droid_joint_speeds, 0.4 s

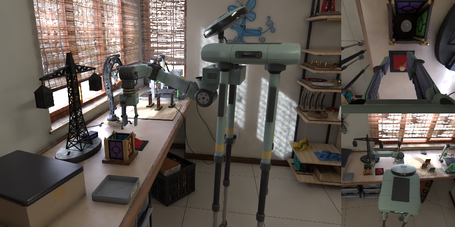R joints 2 111 -81 103 -68 94 2, 510 380 945, 0 0 -100, 98 20 0, 42. Torso joints 601. Base. Camera -182 1476 1370, 38 -88 -29, -92 -39 -1

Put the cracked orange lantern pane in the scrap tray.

[-0.51, 0.03, -0.14, -0.39, -0.02, 0.01, 0.10, 0.65, 0.000, 0.000, 0.000, 0.000]
